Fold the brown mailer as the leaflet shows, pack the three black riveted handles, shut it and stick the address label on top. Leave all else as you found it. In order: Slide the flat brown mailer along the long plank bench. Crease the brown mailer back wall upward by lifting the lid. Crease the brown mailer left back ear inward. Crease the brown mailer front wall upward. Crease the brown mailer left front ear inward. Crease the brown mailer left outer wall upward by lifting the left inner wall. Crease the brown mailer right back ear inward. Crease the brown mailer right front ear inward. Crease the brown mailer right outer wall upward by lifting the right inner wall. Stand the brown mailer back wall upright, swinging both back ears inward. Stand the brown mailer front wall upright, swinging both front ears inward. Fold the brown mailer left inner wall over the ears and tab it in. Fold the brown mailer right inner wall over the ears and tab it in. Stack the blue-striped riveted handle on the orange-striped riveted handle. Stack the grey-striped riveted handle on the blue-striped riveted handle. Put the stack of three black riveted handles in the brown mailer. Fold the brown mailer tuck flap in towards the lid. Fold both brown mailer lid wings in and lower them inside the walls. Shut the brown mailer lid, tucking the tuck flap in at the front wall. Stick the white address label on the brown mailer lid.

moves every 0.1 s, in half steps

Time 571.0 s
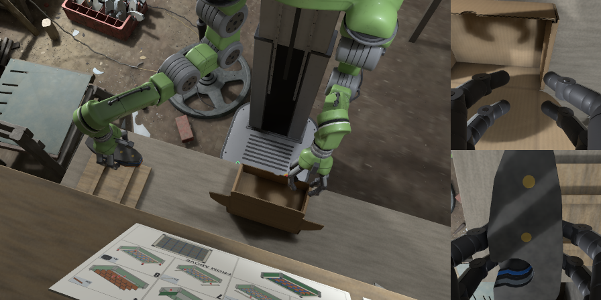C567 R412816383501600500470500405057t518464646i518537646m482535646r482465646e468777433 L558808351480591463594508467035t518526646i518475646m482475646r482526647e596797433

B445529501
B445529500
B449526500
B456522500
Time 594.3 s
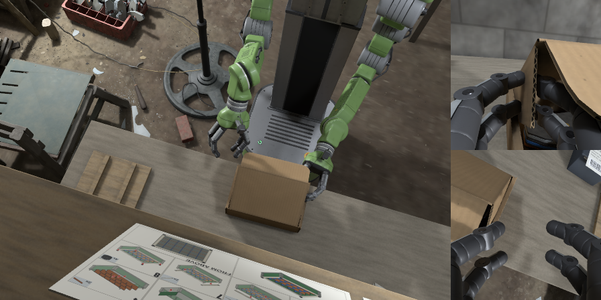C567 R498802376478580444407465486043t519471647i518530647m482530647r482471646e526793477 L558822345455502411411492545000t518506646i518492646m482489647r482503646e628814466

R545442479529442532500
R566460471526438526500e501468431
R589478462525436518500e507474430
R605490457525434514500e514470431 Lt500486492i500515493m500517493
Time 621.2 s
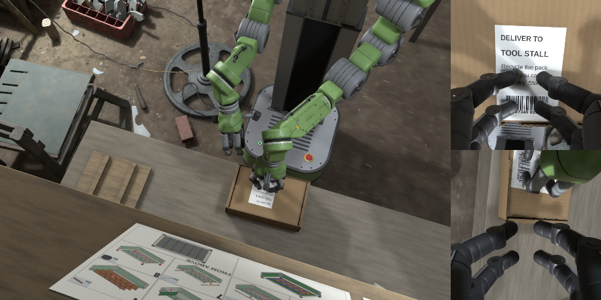C567 R505804378513588455487456411016t519484647i518516647m482516646r482484647e521786470 L530827358495599484404500528020t518518647i518483646m482483646r482518646e588775421

L508506525m500496502
hold
Lm500496502
hold
Lm500495501
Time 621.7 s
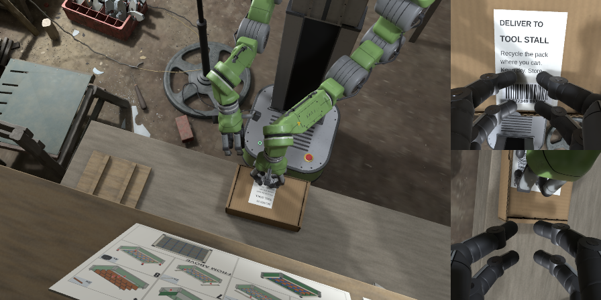C567 R505804378513588455486456411016t519484647i518516647m482516646r482484647e521786470 L530827360495599484404499527020t518518647i518483646m482482646r482518646e589775423

hold
hold
R502500502
Lm500496502
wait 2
Rt500494500i500505500m500505500r500495500 L507470503498502500500t500506500i500494501m500489502r500507501
Rt500489500i500511500m500511500r500489500 L517438503496506499500t500511500i500488501m500481502r500515501
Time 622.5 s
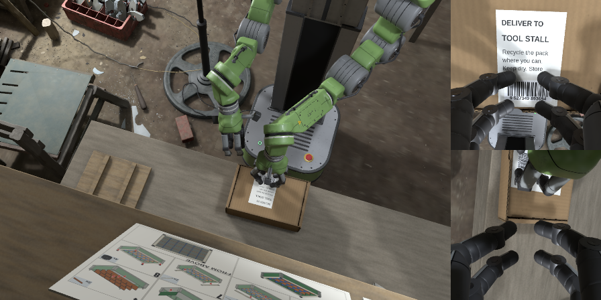C567 R505805378513588455486457411021t519482647i518518646m482518646r482482647e521786470 L531823360495598483404500528025t518521647i518480647m482476648r482520647e589775424

Rt500484500i500516500m500516500r500484500 L549428500489520498500t500514500i500485500m500484499r500516500
Ri500513500m500513500r500487500 L585444502483534495500m500493499r500510500
Rt500493500 L608456500476542492500
L616460501474546492500
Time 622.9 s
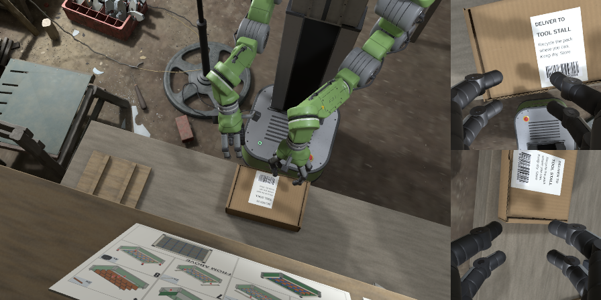C567 R505804378513588455487456411049t519468647i518532647m482532647r482468647e522786470 L548812360493596472414508550050t518533647i518467646m482466647r482533647e600775431

L617464499476546490500
L607466498476542490500
L569480499485528492500
L527492502
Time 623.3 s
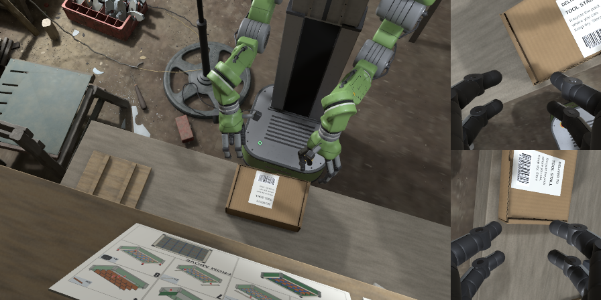C567 R506804378513588455487456411049t519467647i518533647m482533647r482467647e521786470 L566806359488591461429520568050t518533647i518467646m482466647r482533647e612780441

hold
hold
hold
hold
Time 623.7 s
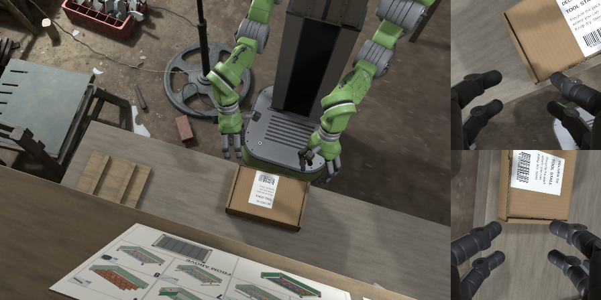C567 R505805378513588455486457411049t519467647i518533647m482533647r482467647e521786470 L566806359489592461430520568050t518533647i518467646m482466647r482533647e613781442

hold
R501498504 L503498504
R501498504
hold
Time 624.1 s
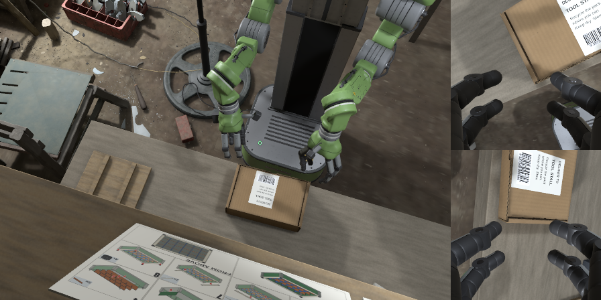C567 R505804378512588455487456411049t519467647i518533647m482533647r482467647e521786470 L566806360489592461430520568050t518533647i518467646m482466647r482533647e613781442

hold
hold
hold
hold
